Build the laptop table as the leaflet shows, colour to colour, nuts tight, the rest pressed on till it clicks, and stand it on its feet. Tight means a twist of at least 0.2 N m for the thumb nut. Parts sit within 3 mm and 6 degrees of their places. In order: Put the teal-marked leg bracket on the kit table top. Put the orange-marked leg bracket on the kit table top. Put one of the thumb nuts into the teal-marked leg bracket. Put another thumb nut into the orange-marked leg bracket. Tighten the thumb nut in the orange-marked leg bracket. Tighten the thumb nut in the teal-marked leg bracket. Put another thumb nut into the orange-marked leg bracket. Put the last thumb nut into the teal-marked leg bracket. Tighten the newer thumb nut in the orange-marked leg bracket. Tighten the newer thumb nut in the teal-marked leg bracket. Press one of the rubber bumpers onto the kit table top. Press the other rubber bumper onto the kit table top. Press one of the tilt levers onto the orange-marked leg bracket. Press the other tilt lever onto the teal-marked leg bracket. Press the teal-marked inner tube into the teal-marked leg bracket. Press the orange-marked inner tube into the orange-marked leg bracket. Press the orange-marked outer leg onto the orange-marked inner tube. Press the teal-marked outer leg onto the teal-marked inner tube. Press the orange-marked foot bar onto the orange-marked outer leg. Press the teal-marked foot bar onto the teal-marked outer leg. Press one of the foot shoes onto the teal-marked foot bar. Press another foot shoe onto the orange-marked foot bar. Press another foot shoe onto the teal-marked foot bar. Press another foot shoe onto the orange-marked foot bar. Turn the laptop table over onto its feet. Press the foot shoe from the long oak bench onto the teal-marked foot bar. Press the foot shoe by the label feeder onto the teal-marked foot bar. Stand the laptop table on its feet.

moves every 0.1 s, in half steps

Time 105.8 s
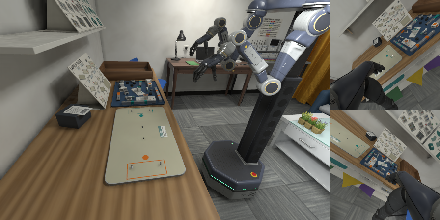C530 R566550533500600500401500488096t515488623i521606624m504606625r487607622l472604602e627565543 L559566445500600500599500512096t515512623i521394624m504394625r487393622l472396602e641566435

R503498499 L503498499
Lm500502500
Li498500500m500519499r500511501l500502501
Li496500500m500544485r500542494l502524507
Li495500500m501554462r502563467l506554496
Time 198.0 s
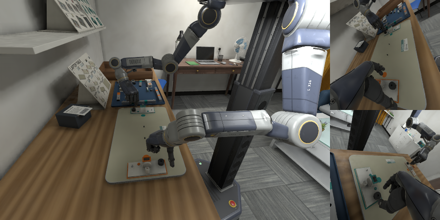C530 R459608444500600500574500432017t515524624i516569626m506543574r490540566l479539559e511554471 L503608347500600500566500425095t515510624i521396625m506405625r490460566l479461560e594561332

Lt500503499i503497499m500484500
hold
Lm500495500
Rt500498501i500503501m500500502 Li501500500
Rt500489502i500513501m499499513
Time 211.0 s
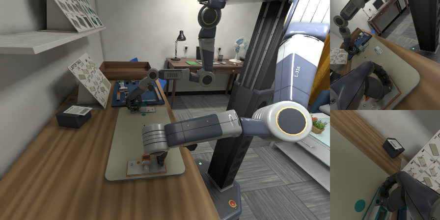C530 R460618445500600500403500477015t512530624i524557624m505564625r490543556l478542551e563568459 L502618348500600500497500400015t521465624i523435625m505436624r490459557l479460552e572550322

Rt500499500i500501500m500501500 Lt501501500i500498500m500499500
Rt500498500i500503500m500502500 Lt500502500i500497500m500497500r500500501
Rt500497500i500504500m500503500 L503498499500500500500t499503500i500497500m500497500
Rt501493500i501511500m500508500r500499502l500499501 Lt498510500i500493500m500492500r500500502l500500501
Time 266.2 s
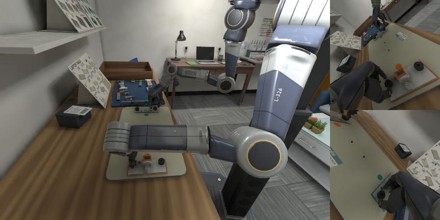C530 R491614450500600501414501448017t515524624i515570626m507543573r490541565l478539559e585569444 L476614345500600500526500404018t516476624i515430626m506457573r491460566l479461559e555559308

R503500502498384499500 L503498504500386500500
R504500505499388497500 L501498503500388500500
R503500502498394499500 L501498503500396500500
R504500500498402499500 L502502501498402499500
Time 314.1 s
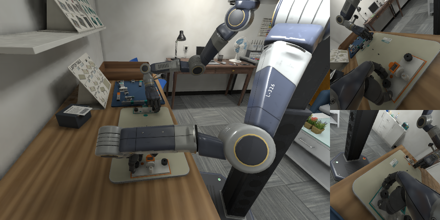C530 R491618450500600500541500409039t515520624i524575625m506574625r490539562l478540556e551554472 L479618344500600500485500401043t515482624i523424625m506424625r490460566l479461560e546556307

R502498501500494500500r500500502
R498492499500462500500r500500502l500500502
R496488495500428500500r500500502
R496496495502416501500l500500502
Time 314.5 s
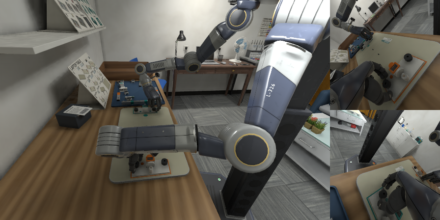C530 R490616450500600500565500424039t515520624i524574625m506574625r490540564l478540558e543550471 L479618344500600500485500401043t515482624i523424625m506424625r490460566l479461560e546556307

R498506499500420500500r500501502
R502504501500450500500
hold
Rl501499500
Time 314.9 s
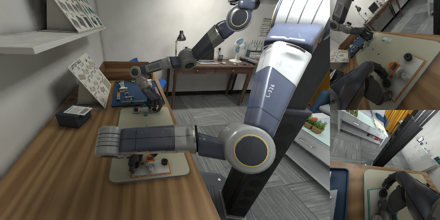C530 R490617449500600500589501455039t515520624i524574625m506574625r490540566l478540559e536546468 L479618344500600500485500401043t515482624i523424625m506424625r490460566l479461560e546556307

R504500500
hold
hold
R503500499
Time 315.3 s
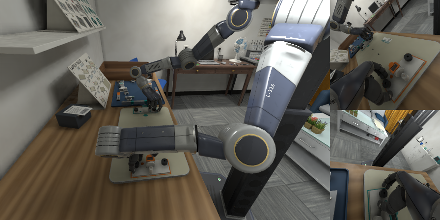C530 R490617449500600500589501454039t515520624i524574625m506574625r490540566l479539559e536546468 L479618344500600500485500401043t515482624i523424625m506424625r490460566l479461560e546556307

R503500502t500504500i500497500m500497500
Ri500496500m500496500
Rt500504500m500496500
Rt500504500i500496500m500496500
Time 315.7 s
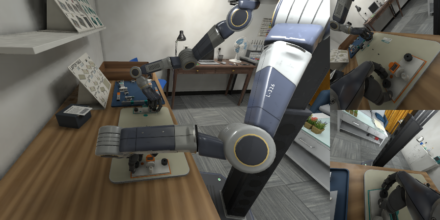C530 R490618450500600500589501454031t515524624i523570625m506570625r490540566l479539559e536546468 L479618344500600500485500401043t515482624i523424625m506424625r490460566l479461560e546556307

Ri500496500m500496500
Rt500503500i500496500m500496500
Rt500503500i500496500m500496500
Rt500504500i500496500m500496500
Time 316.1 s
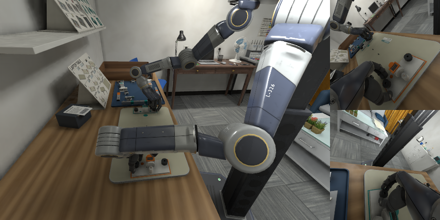C530 R490618450500600500589501454023t515527624i523565625m506566625r490540566l479539559e536546468 L479618344500600500485500401043t515482624i523424625m506424625r490460566l479461560e546556307

Rt500504500i500496500m500496500
Rt500504500i500496500m500501500
R503500499500504500500t500499500i500496500
R503500499500526500500t500505499i500499500m500497499
R504500500500548500500t501515496i499495498m500492498r500500497l500501498
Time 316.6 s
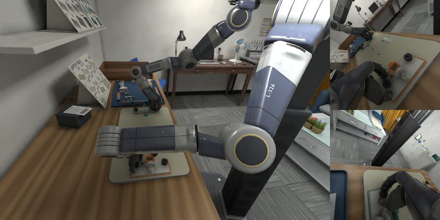C530 R490618449500600501585500447019t515529625i524561626m506565625r490540566l479539559e537547469 L479618344500600500485500401043t515482624i523424625m506424625r490460566l479461560e546556307

R503498502500556500500l501500497
R503498502500556500500t503517495i499494498m499491497r500500497l501500497
R503500499500558500500t506519494i499494498m499489496r500500497l501500497e541520513
R503498499500554500500t508521493i498493498m499487495r500500497
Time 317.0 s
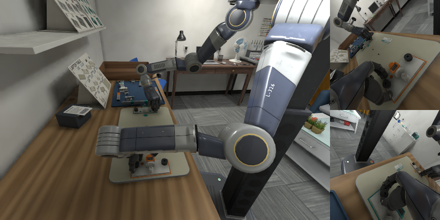C530 R490618450501600501554500416016t510531624i524560625m506565626r490540562l479539556e546552472 L479618344500600500485500401043t515482624i523424625m506424625r490460566l479461560e546556307

R501498498499532502500t510523492i498492497m499487494r500500497l500500498
R501498498499512502500t513524491i498492497m499486494r500500497l500500498
Rt514524491l500500498
Rt515524491r500501497l500501498
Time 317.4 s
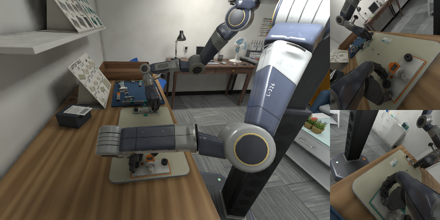C530 R491618450500600500541500409014t508532623i524559624m506565625r491540559l479539553e550554472 L479618344500600500485500401043t515482624i523424625m506424625r490460566l479461560e546556307

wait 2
Rt512520493m500488495r499501499l500501499
Rt506509498i499497499m500495498r500501500l500501500
Rt500499500i500501500m500501500r500500501l500500501
Rt500498500i500502500m500502500l500499501
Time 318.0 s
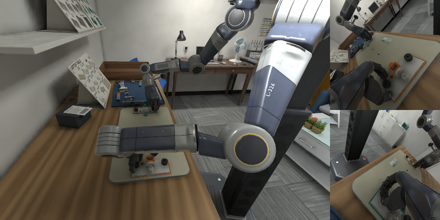C530 R490618450500600500541500409017t509531624i525560625m506566626r490541557l478541552e550554472 L479618344500600500485500401043t515482624i523424625m506424625r490460566l479461560e546556307

Rt501497500i500503500m500503500r500499500
Rt501497500i500504500m500504500
Rt503490500i500512500m500509500r500500502l500500502
Rt504490501i499513501m500507500r500500504
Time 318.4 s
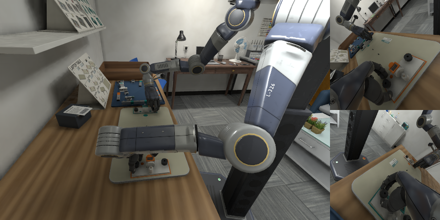C530 R490618450500600500541500409028t510525624i525566625m506571626r490541558l478540553e550554472 L479618344500600500485500401043t515482624i523424625m506424625r490460566l479461560e546556307

Rt504493501i499509501l501499505
Rt503497500
Rt502499500r500500502l501499504
Rl500500502
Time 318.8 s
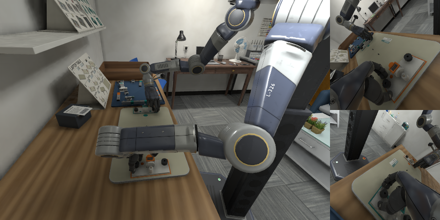C530 R490618450500600500541500409042t514518624i524575626m506576626r491540562l479539558e550554472 L479618344500600500485500401043t515482624i523424625m506424625r490460566l479461560e546556307

Rt501500500r500500502 L502498501
R502484501r500500502l500500501 L502484501
R502468501 L503468499
R503454499r499500502 L503452499
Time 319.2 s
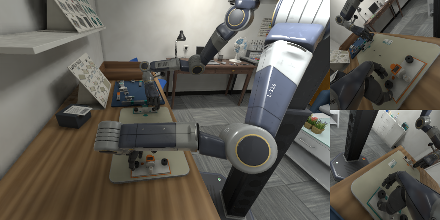C530 R490613450500600500541500409042t515518624i524575626m506576626r491540565l479539559e551554473 L479613344500600500485500401043t515482624i523424625m506424625r490460566l479461560e546556307

R503444499 L503444499
R502460501r500500501 L503460499
R502486501
hold
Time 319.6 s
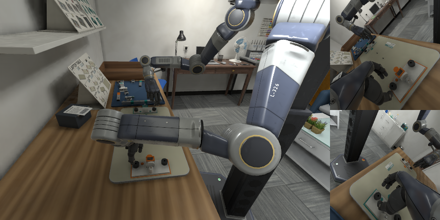C530 R490606450500600500541500409042t515518624i524575626m506576626r490540566l479539560e551554474 L479607344500600500485500401043t515482624i523424625m506424625r490460566l479461560e546555305

hold
L502498501
R503498499t500498501i499503501m500497499
Rt500490502i497512502m499484490
Rt500479501i496522500m499474474
